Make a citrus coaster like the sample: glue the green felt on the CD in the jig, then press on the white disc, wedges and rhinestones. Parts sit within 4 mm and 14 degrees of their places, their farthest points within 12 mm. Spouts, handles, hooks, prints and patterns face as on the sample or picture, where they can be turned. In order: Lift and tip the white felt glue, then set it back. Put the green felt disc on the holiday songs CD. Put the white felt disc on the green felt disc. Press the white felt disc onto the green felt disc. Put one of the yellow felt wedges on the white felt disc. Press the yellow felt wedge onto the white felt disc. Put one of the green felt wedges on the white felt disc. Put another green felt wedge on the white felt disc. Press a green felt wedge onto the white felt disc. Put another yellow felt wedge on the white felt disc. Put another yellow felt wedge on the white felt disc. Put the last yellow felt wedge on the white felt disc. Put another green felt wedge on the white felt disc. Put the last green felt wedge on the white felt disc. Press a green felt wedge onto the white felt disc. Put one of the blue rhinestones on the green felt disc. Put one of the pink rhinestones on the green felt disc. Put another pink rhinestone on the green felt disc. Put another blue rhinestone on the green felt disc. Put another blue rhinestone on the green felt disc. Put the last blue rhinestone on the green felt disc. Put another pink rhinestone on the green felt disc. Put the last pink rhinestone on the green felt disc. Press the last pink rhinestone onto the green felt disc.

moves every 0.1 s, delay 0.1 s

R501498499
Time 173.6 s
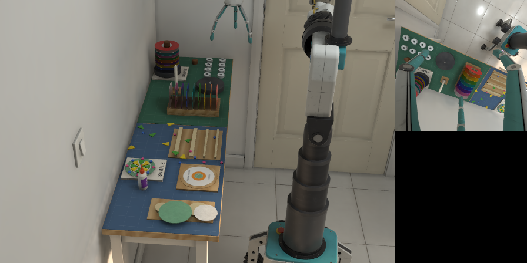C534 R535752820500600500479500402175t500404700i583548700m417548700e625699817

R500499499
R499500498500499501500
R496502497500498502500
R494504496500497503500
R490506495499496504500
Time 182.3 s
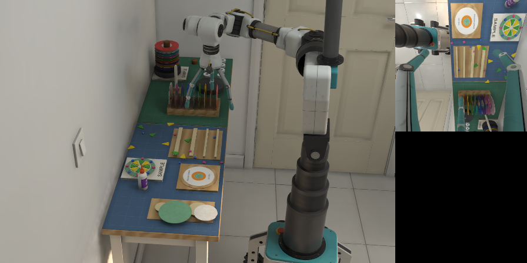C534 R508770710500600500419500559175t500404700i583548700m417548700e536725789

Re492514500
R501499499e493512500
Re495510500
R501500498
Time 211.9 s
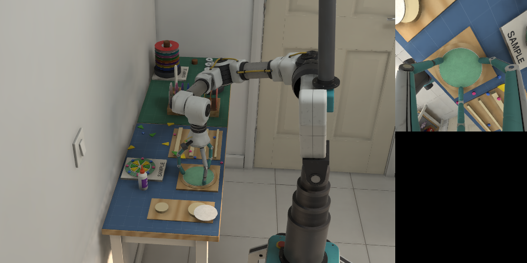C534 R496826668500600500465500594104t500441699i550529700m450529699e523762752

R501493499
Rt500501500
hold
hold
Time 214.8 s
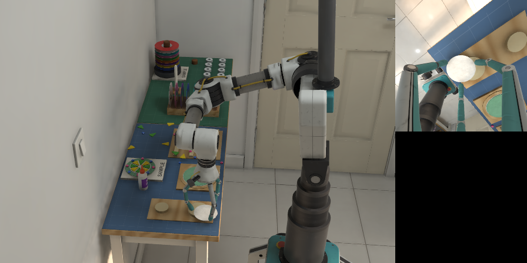C534 R502825615499600500465499594079t500454699i540523699m461523699e508758703

hold
hold
Rt500505500i496498500m504498500
hold
Rt500505500m500500501
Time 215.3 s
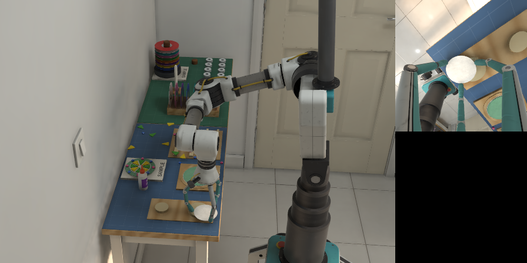C534 R502826615499600500465499594078t500455699i540523699m461523699e508759704

Rt500502500i496498500m504498500
Rt500506499i491495499m510494499
R501501499
Rt500507499i490494499m510494499
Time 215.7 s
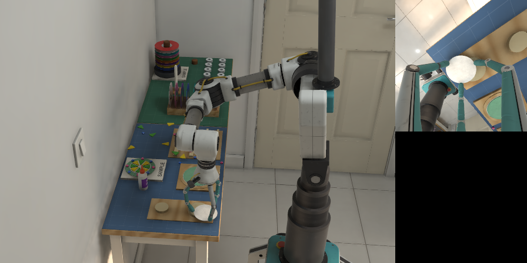C534 R502826615499600500465499594071t500460699i537521699m463521699e508759704

Rt500508499i490494499m511494498
Rt500509499i488494498m512493498
Rt500510499i487493498m514492498
Rt500511498i485492497m515491497
Rt500512498i484491497m517490497
R500497499t500514498i482490497m518489497
R500488499
R499482509
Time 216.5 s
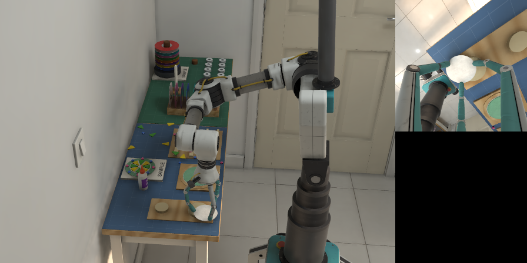C534 R502826615499600500465499594067t500461699i536520699m465521699e508759704

R498482527
R496489545e503499545
R495494556
R495498559
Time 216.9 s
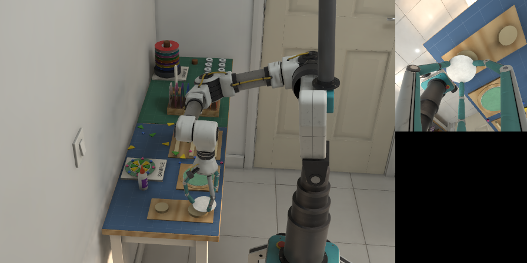C534 R501820623499600500465500594067t500461699i536520700m466522700e508756712

R495500559500501499500
R494500559
R494500559
R494499556501501500500
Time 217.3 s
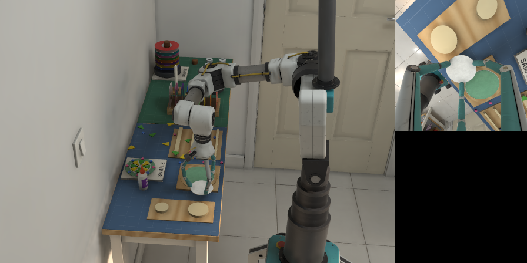C534 R499820646499600499466500594067t500462699i536520700m466522700e512757733

R495500552
R496502540
R498507525
R499508511
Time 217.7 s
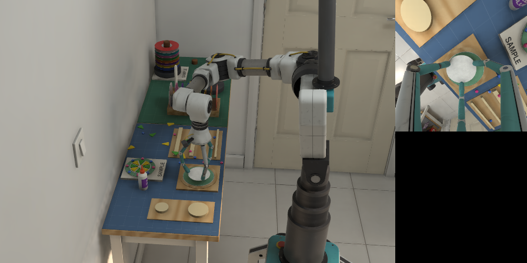C534 R497821665499600500467500594067t500462699i536520700m466522700e520755751

hold
hold
hold
R502504498
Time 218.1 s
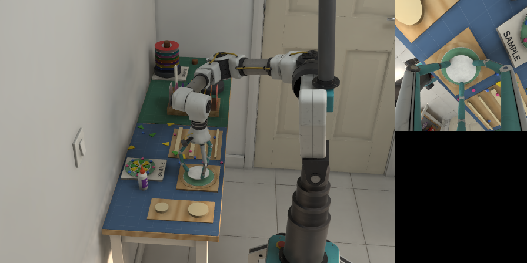C534 R497823668500600500467500594067t500462699i536520700m466522700e522756753

R502508498
R502510498
R501508499
R501505499
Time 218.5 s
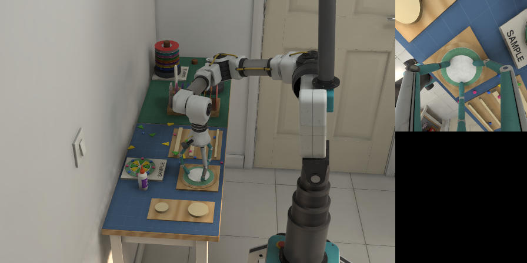C534 R497826668500600500467500594067t500462699i536520700m466522700e522757753

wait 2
R500501499t500512498i483491497m516489497
R500499499t500505499i491495498m508493498
Rt500497501i499500500m499498500
Rt500495501i502502500m496500500
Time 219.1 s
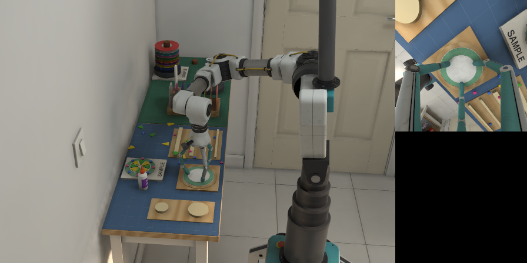C534 R497826668499600500467499594067t500461699i536520699m465522700e522758753

R499496497t500494501i503503500m496501500
R496494493499500501500t500494500i503502500
R489493485498500502500t500497500m499501500
R484495479496500503500t500501500
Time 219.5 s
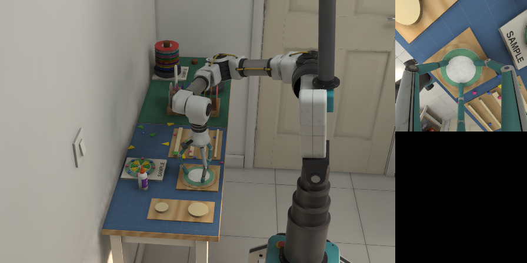C534 R496825667499600500467500594076t500455700i538522699m462522699e522757752

R484498479496500503500
R488501484
R493504491499500502500
R498506495
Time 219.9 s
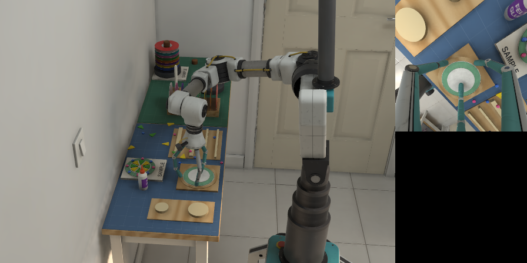C534 R490824661496600496467503594075t500456700i538522699m462522699e519758748

R500505498
R501503499
R500498499m501499501
R500492499
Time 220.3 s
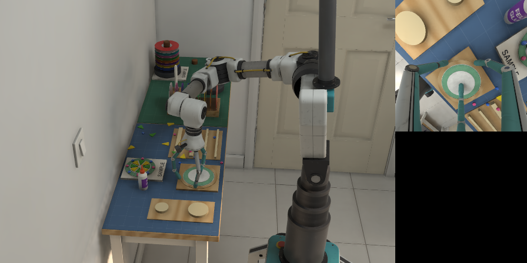C534 R490825660496600496467502594076t500456700i538522699m461523698e519758747

R500491499m501499501
hold
hold
hold
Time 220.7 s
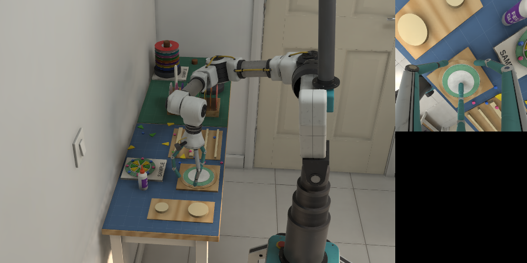C534 R489823659495600495467503594075t500456700i538522699m462522700e519757747

R500493504500499500500t500503500i498499500m503499500
R499487512500498500500t500509500i493496500m508496500
R494488530500496500500t500512500i490494500m511494500
R490494546501493499500t500513500i490494500m511494500
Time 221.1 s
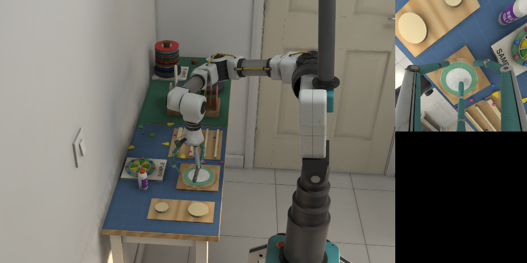C534 R489821662495600495465503594064t500462700i534520699m467519700e519756749

R487498557501492499500t500513500i490494500m511494500
R486499560502491500500t500513500i490494500m511494500
R486499560502491500500t500511500i490494500m510494500
R486499560502491500500i491495500m505497500
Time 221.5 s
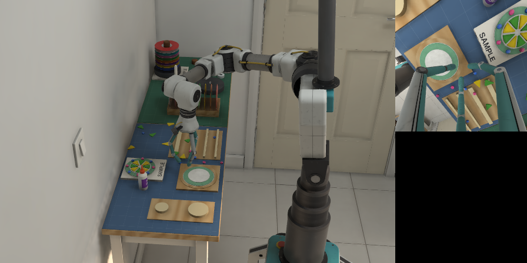C534 R484820683496600496456502590031t500480700i521512699m481511700e528753763

R486499560501491499500i496498500m503498500
R486499560501491499500t500503499i498499499m503498499
R486499559502491500500t500500499i499499500m501499500
R486499559502491500500
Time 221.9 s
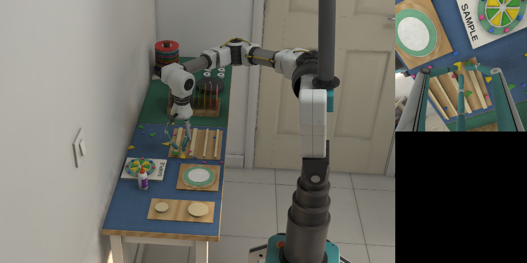C534 R479820706498600497446502584019t500485699i514508699m486508699e538750774

R486499559502491500500t500499500
R486499560501490499500
R486499560501490500500
R486499560502491500500
